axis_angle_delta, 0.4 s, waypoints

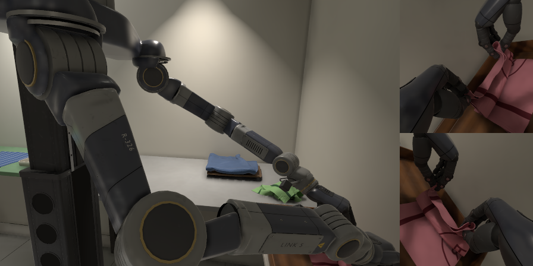R 668 -84 859, 26 16 -95, 81 50 31, 0, tips 12 49 120, 20 58 126, 4 58 126, -13 50 122, -27 52 109. L 671 47 859, 25 -17 -95, -79 53 -30, 0, tips 14 -51 120, 17 -59 126, 4 -50 122, -13 -51 121, -28 -52 109. Base. Camera 345 -550 1259, -12 97 -21, 99 13 2

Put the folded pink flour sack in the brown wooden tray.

right position: -0.9 0.0 -1.1; rotation: -0.22 0.97 0.10 0.8; thumb: 0.8 2.3 -1.4; index: 0.0 -2.2 -1.0; middle: 0.1 -1.2 -0.6; ring: 0.0 0.0 0.0; little: 0.0 0.0 0.0
left position: -1.0 0.0 -1.1; rotation: 0.40 0.92 0.00 0.6; thumb: 0.6 -2.2 -1.4; index: 0.2 2.3 -1.0; middle: 0.1 0.3 -0.2; ring: 0.0 0.0 0.0; little: 0.0 0.0 0.0
base: 0.0 0.0 0.0
